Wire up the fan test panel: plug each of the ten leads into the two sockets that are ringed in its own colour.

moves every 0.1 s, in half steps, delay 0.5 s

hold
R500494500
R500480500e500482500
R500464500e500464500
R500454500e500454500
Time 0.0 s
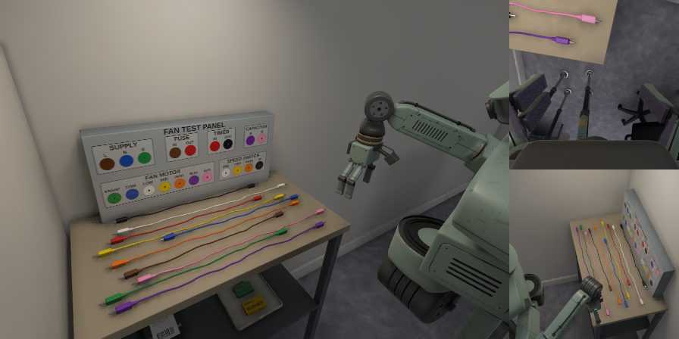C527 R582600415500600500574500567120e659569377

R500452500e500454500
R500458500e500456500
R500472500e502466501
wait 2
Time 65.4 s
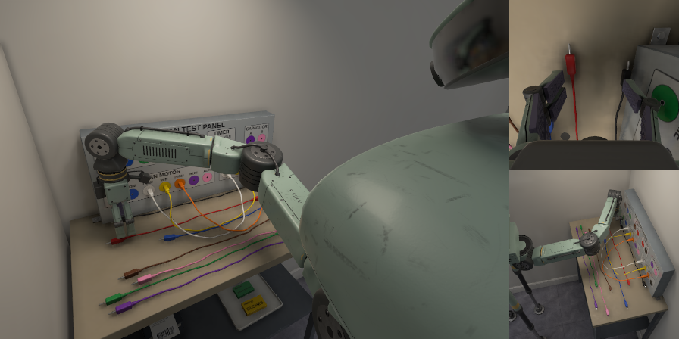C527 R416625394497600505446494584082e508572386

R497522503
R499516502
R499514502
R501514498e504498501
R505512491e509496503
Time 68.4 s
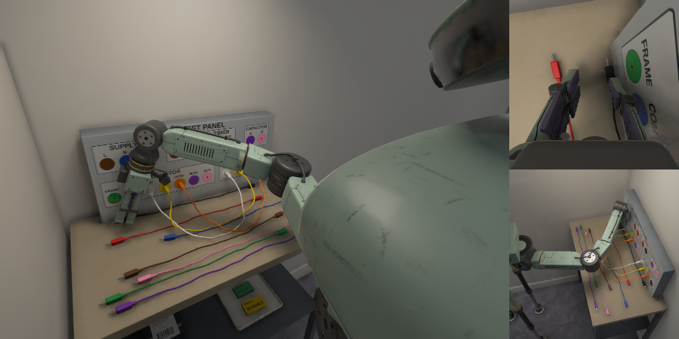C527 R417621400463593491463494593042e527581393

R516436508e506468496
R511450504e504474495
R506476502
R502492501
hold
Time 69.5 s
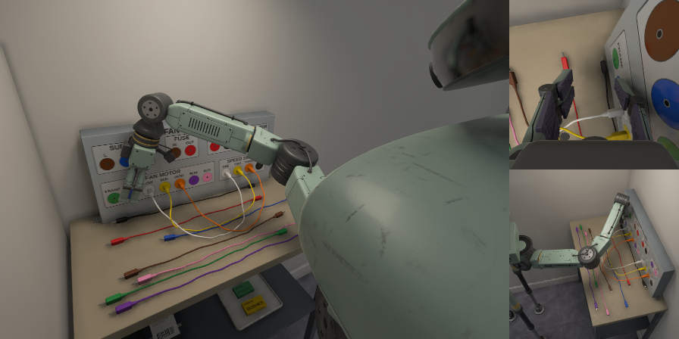C527 R421603402463593491463494593059e529572392

R464672458537466432500e353508459
R466644463530472445500
R489562488
R504516501
R502514501
R503512497
R507510492
R512508483
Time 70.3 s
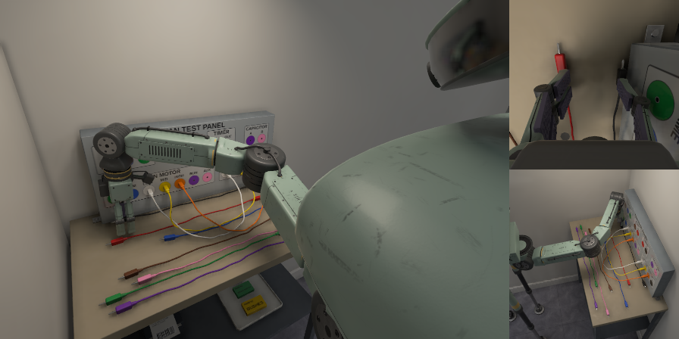C527 R415627396495600504447494584071e509573386

R517506476
R521506471501500498500
R521504471e515492505
R516502478e518490504
R510498484500500500460
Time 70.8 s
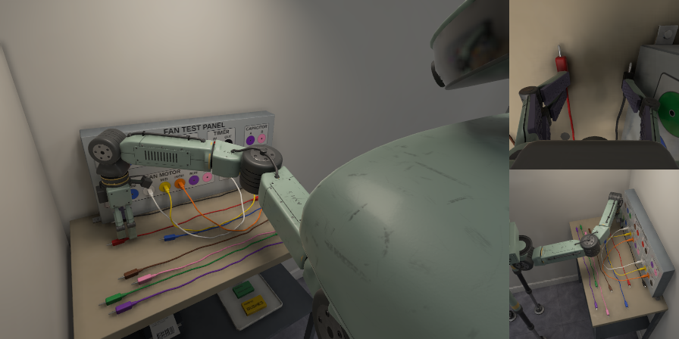C527 R416629395496600504446494584081e509574386

R505486491499500502460
R501474498497500503460
R496470511493504508464
R492476523490510516500
R491484531489512519500
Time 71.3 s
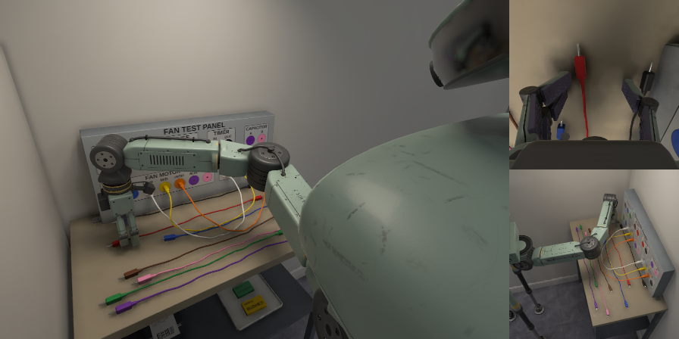C527 R421630388497600506446494584080e513573388

R491490533488512521500
R488492534488510521500
R488492534488510521500e530518511
R489492532488510521500e528518510
R492492529491510520500e526516509
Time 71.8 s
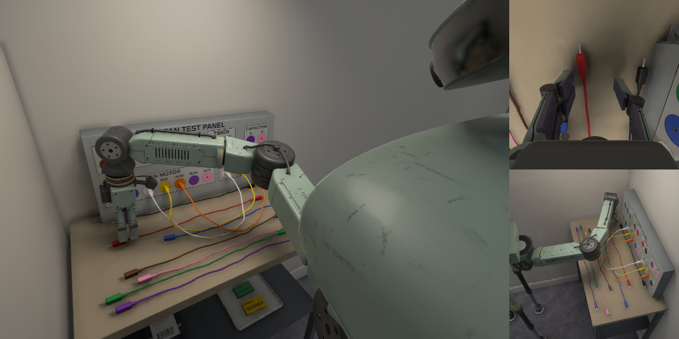C527 R421624389491600502450494586052e516572389

R494496517e515514505
R498498506499504504500e506506502
Re500500500
hold
R502498501500500500518
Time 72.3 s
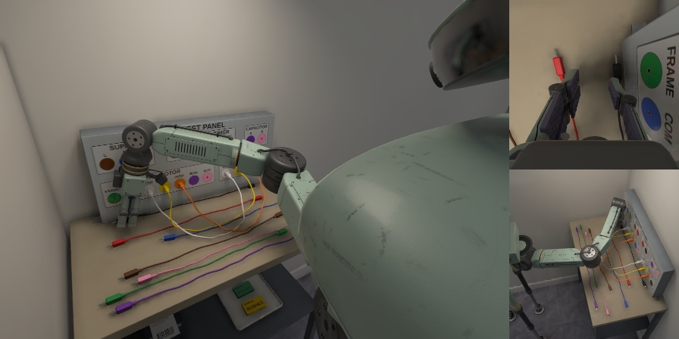C527 R418622397474596494459494591042e524577392

R504484501
R509464503
R514440507
R518428509e510462495
R516436508
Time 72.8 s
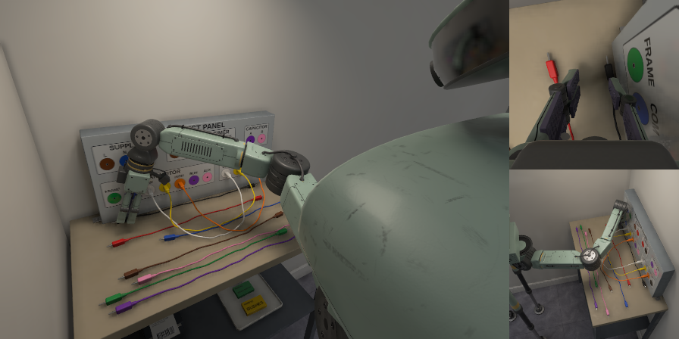C527 R417621400467594492463495593042e526579393

R511452504
R506478502
hold
R500500500
hold
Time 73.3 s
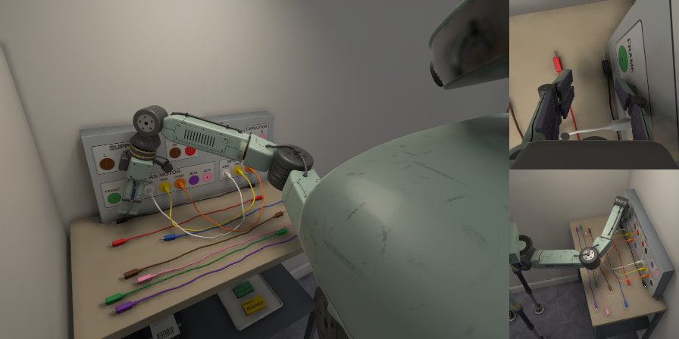C527 R419612401466594492463495593060e527574392

R498504499503498499474
R491520497507494492500
R481540493515490482500
R470560489524486474500e435488479
R466572488530484470500e425490473
R469574491528484474500e430500475
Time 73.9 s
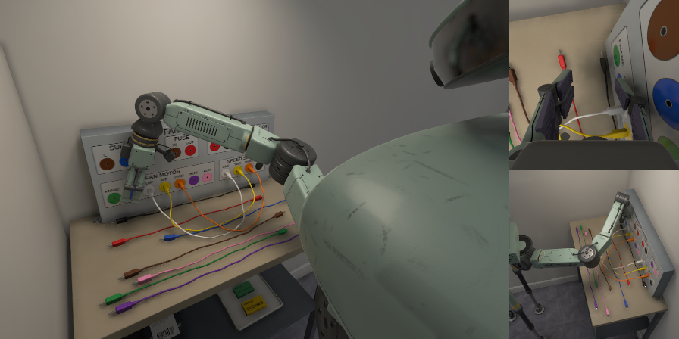C527 R422604402467594492463495593060e528571392

R473568499521490482500e447512481
R484552503512494491500
R494532504503498497500
R499520504
R500514500
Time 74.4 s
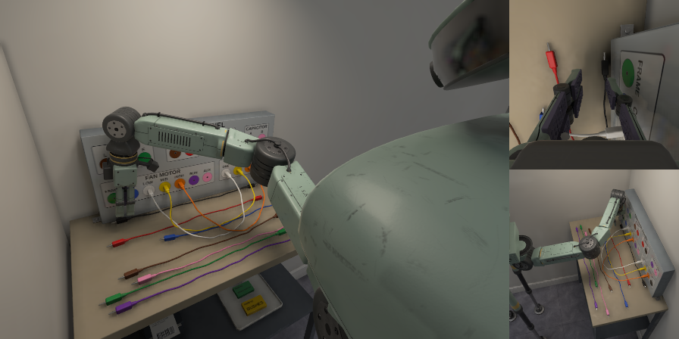C527 R415617400486599507451487586034e515569388

R498510499
hold
hold
hold
R505506493
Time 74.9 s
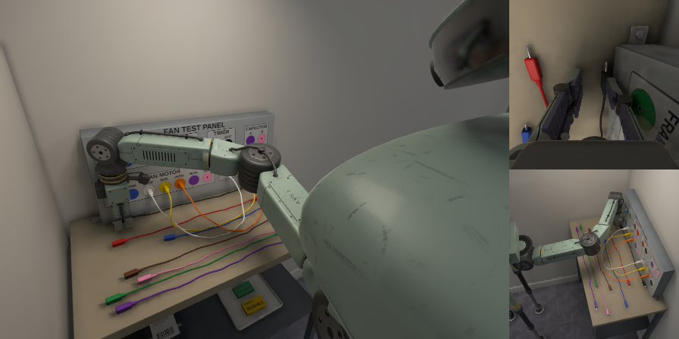C527 R412628401492599513447484583034e507573386

R507506487
R511506481
R515506476
R518508472
R518508472e515494505
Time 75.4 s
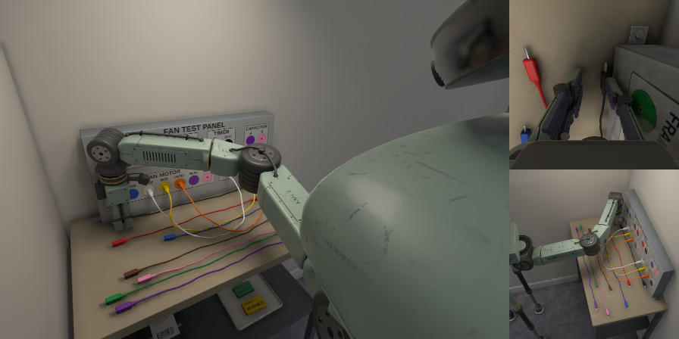C527 R412628401491599514447484583034e507573386

R517508476
R512504483
R507494492496502499500
R503480499493502502500
R500472513483508513500
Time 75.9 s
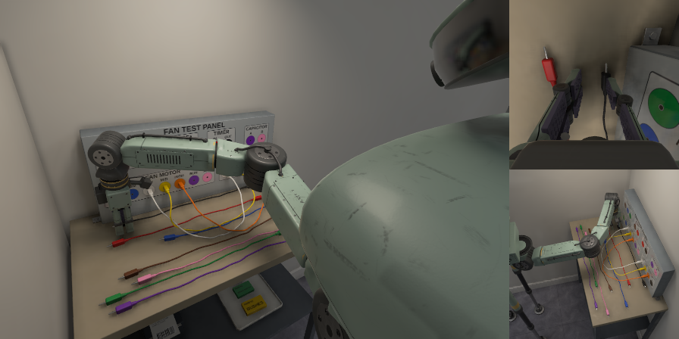C527 R415628396491598515447483583035e511573387

R500474523473516522500
R501484532470520525500e546530520
R498490529474518527500e546530519
R498494518483510517500
R500498506
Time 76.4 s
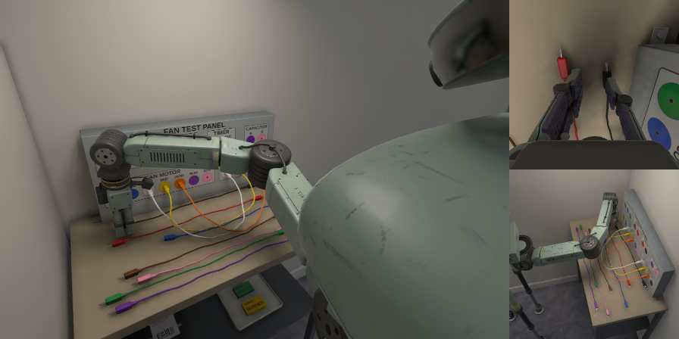C527 R417625393489599511448485584034e513571388

hold
hold
R500508500500500500492
R502518501
R501530503
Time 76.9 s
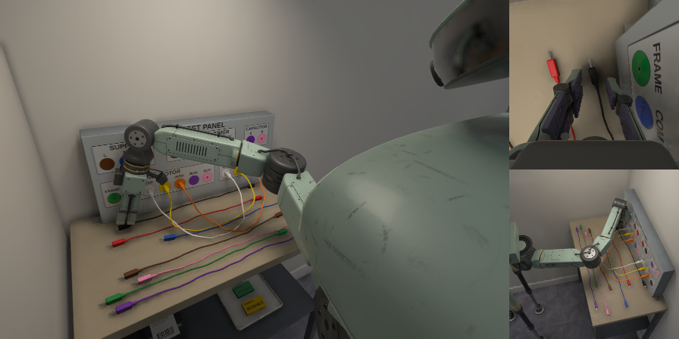C527 R417622399471596494462494592034e523578392

R499534502
R500526500
R500514500
hold
R500504500500498500474
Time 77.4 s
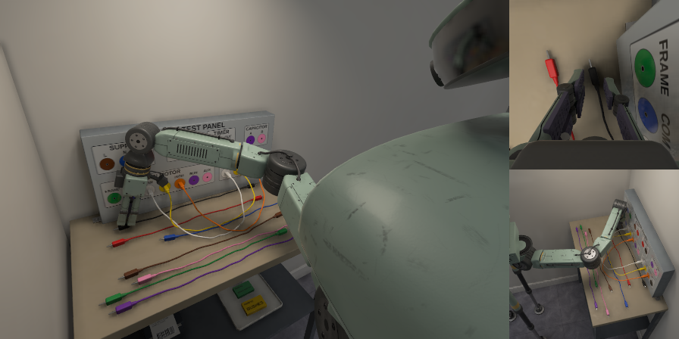C527 R417624399471595493462495592026e524579392

hold
hold
hold
hold
hold
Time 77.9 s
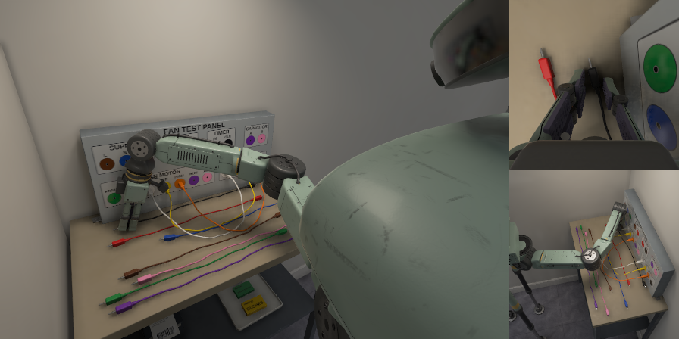C527 R417629400471595493462495592026e524582393

hold
hold
R499476502e499478497
R500448500
R503418492
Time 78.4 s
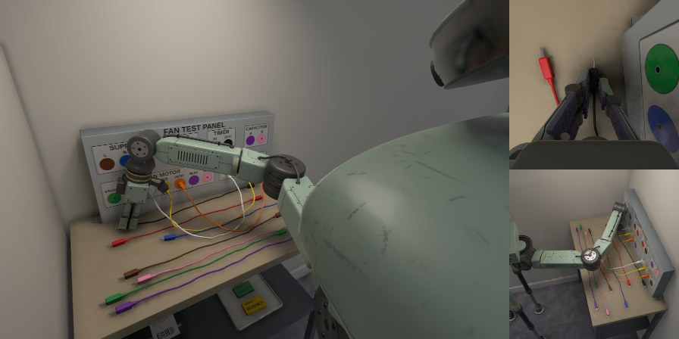C527 R417629399471595493461495592012e524582393

R509404482499500502500
R521404452498500506500e530458498
R534418421495498509500e548464502
R543424403492498512500e558472504
R544424399490496511500e552478502
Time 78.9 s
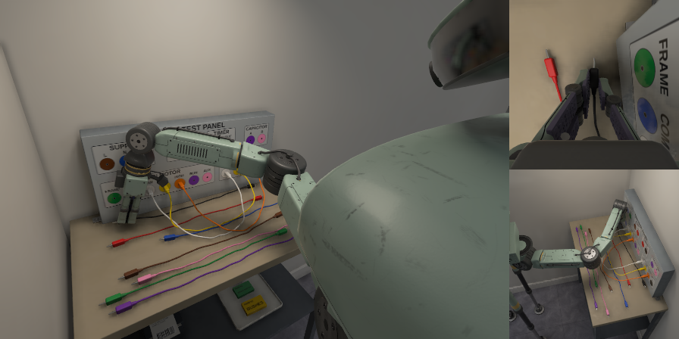C527 R417622400471595493461495592012e524578392

R544424399492496512500e547478500
R545424397492498512500e541476498
R546426400490498511500e537478496
R547424396490496511500e532478494
R544426399492496512500e526476492
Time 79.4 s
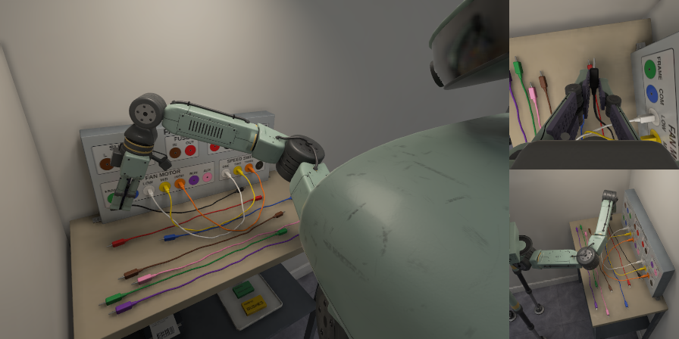C527 R425599382464593490461495592012e532569392

R543426401492496510500e520472490
R542430405490498509500e519472490
R538434410490498509500e512474489
R537438413492498510500e508476490
R535440419492498510500e506476489
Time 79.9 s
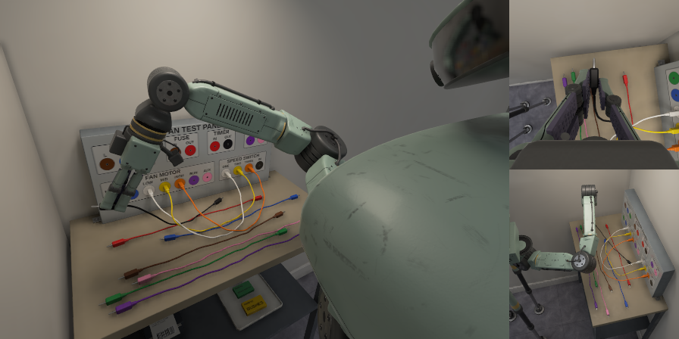C527 R437579355454587483459496591012e543562391

R534442423492498510500e500478489
R532446427493496508500e478492496
R531448430493496508500e473492497
R532450439494498506500e487484493
R539452456496500505500
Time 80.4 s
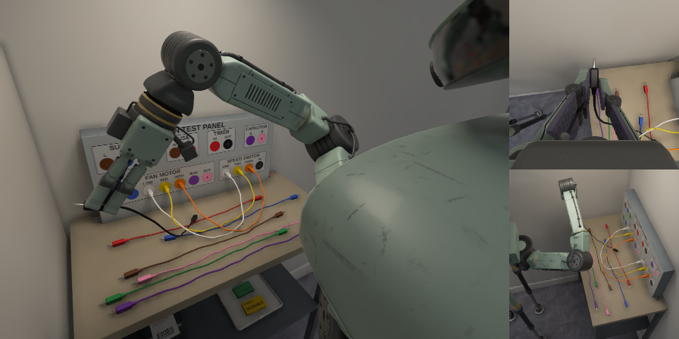C527 R447561331446581477458498591012e547554388

R543460481497504503500
R543478530498512499500
R539500575501518496500
R535516610502524494500e571534508
R534524626503530492500
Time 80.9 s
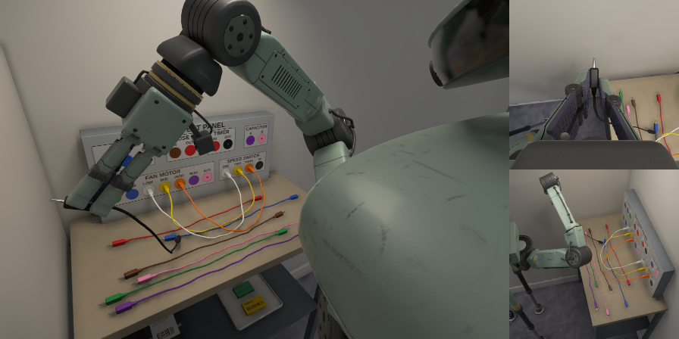C527 R456547314441576472457499590012e545550386

R533526630503532491500
R531528630504532489500
R530528631502532488500e572518487
R532528632501532490500e572512481
R533528630501532490500e557512484
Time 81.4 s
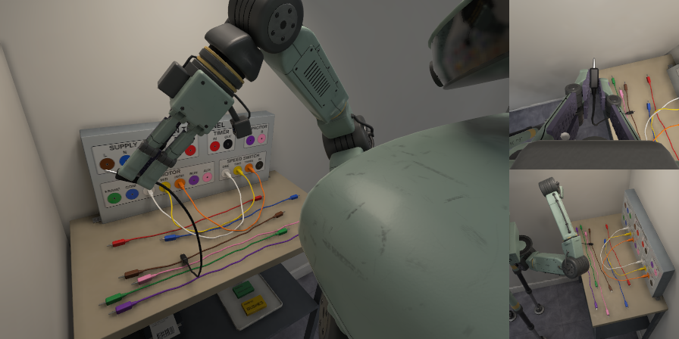C527 R467545329439577481471500596012e556553386

R532528632501532490500
R531528630501532490500
R532528632501534490500
R534528633501534492500e522504491
R534528631499532491500e518500491
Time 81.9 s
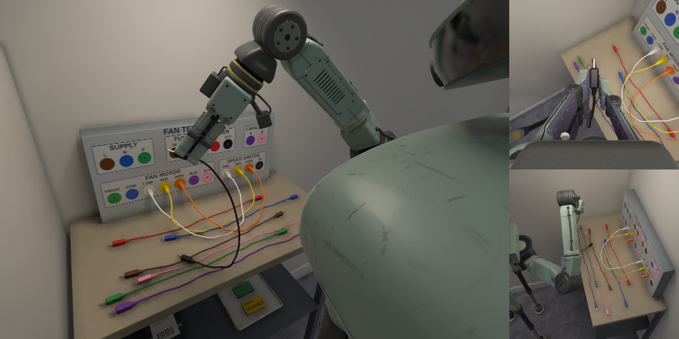C527 R475552363443582499499500600012e574560385

R535532629499532491500e510500495
R536538627499532491500e504506499
R542548623499532491500e506510500
R547558614497532490500e509514499
R554568606497532490500e513520498
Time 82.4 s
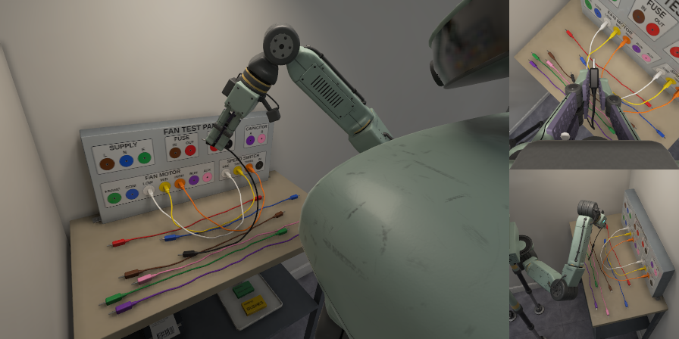C527 R483559394451586512524500597012e582564383

R557576598496532492500e515524499
R560580595496532492500
R561584591496532492500
R561586591496532492500
R557584586496532492500e501524504
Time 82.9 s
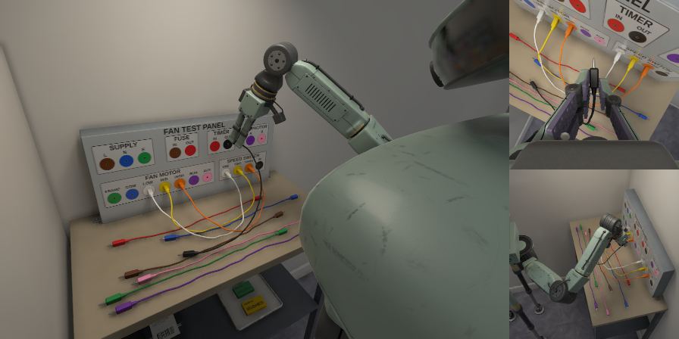C527 R495572428464591522553501585012e584566382

R553584578494530494500e493522508
R544580567496524494500e493528508
R527570543499516497500e498528506
R510554519501508498500
R503530503
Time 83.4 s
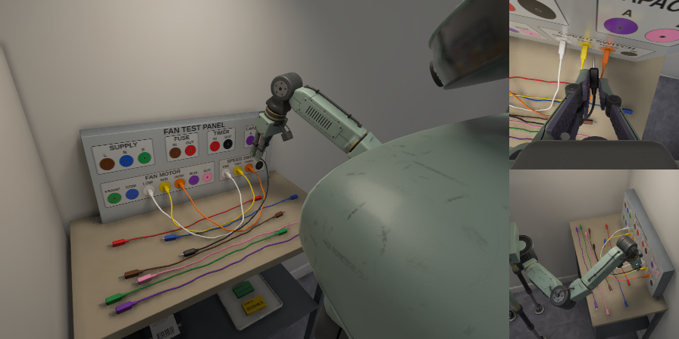C527 R511593452477594526575500567012e587574383

hold
hold
hold
hold
hold
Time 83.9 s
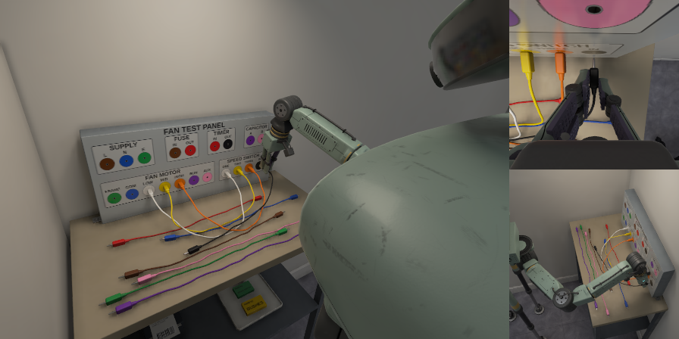C527 R519610464484595526584500554012e586581384

hold
R497498501
R494498504498502499500
R493496508
R493498508
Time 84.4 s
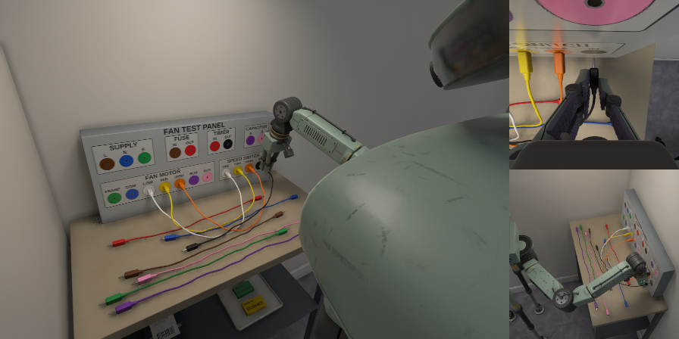C527 R519611464484595526584500554012e587581384

R495498509
R495500509
R495500509
R493500508501500503500
R492500510503500503500
R492502512505500504500
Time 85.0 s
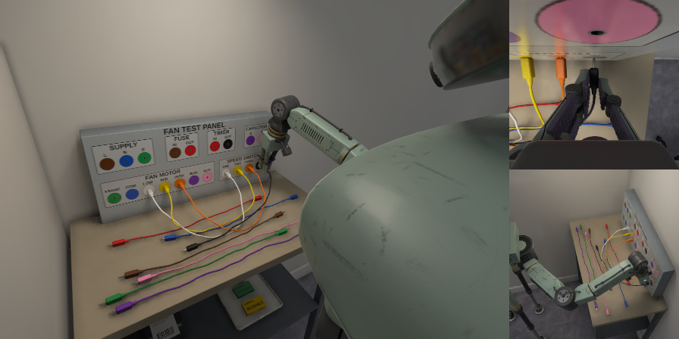C527 R518610465484596525585500553012e584581386

R492502512505500504500
R491502514507500505500
R488502517
R487502519509500505500
R488502515
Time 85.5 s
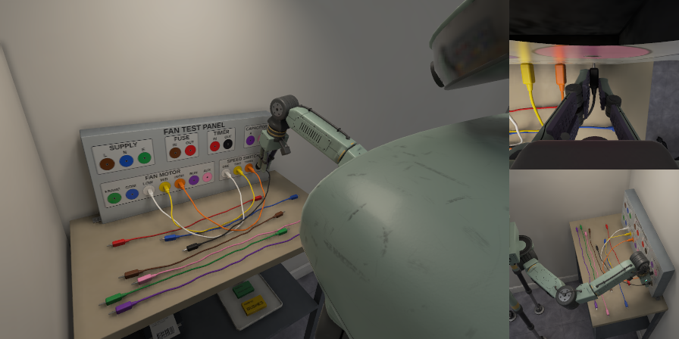C527 R517611467484595525585500553012e583581386

hold
hold
R492502510504500501500
R496500505500500500500
R497498501497500497500
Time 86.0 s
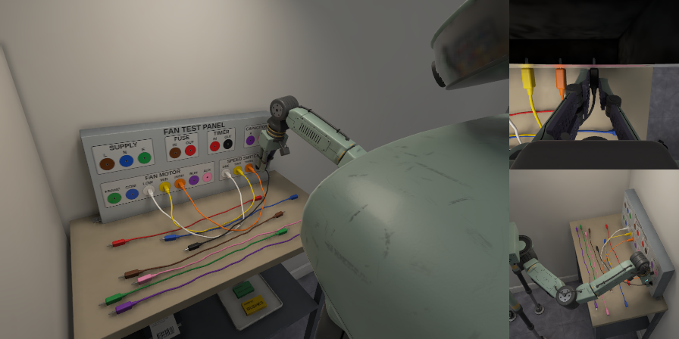C527 R517611468482595527585500553012e582582387

R498498499
R498500499
hold
hold
R498500499499498502510
hold
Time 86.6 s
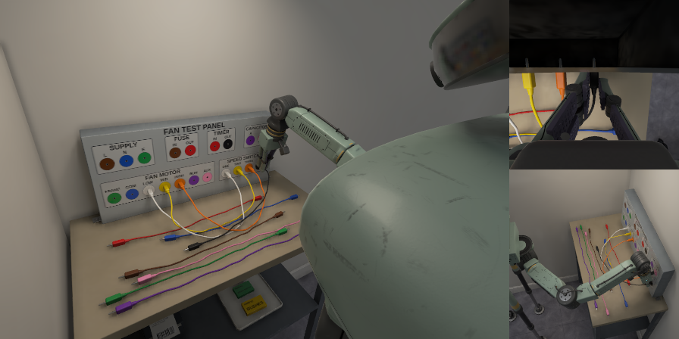C527 R516611468484595526585500553012e581581387

hold
R502500501
R501492498
R498472493501496498500e496478501
R491462478501486498500e504474495
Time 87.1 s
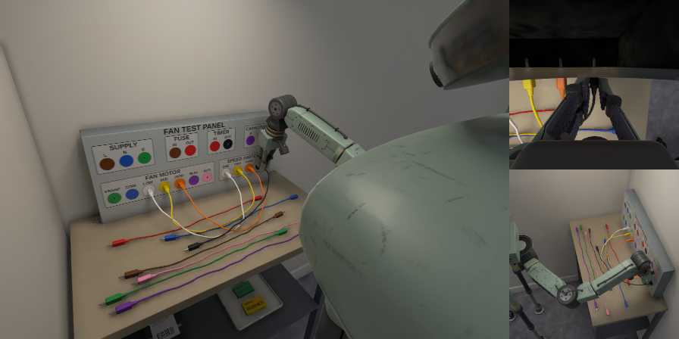C527 R516610468484595526585500553014e581581387

R476468447500468500500
R467486420498452499500
R458498403498442499500
R452500394498436499500e526518488
R454502390498434499500e515516495
